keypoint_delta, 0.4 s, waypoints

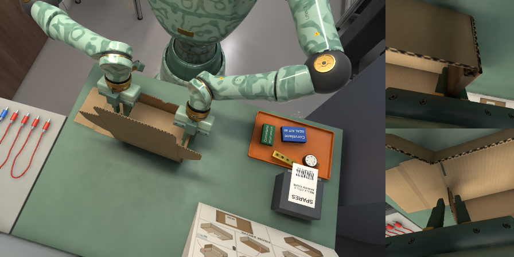R -181 744 323, -10 95 -28, 93 -1 -37, 22. L 25 780 233, -18 85 -49, 94 1 -34, 9. Base. Camera 1591, 5 94 34, 100 -6 0

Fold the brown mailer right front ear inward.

R508462509454510575550502472 L501506500496501502505501499 B500500500
